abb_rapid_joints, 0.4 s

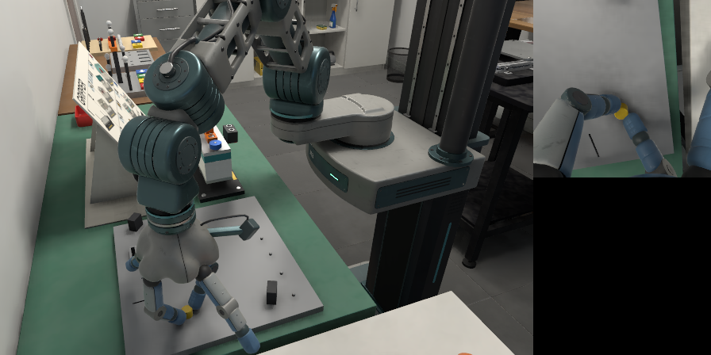R joints 0 -45 38 89 0 53 13, 540 308 881, 0 0 -100, 85 52 0, 12, tips 0 -16 157, 122 0 139, 0 15 158, -123 0 139. Torso joints 590. Base. Camera 576 738 1359, -30 -79 -53, -93 36 -1
MoveAbsJ [0.5,-45.0,38.0,89.0,-0.1,52.9,13.1], vmax, fine, tool0;
g_MoveTo 11.6;
Set_thumb [0.0,-15.5,157.4];
Set_index [122.5,0.0,139.2];
Set_middle [0.0,15.0,157.5];
Set_ring [-122.8,0.0,139.3];
Set_torso [590.4];
Set_base [0.0,0.0,0.0];

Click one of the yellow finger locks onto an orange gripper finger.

MoveAbsJ [0.4,-44.9,37.3,88.9,-0.1,53.6,13.1], vmax, fine, tool0;
g_MoveTo 0.0;
Set_thumb [0.0,-8.0,152.9];
Set_index [111.2,0.0,147.9];
Set_middle [0.0,2.6,151.0];
Set_ring [-111.3,0.0,148.2];
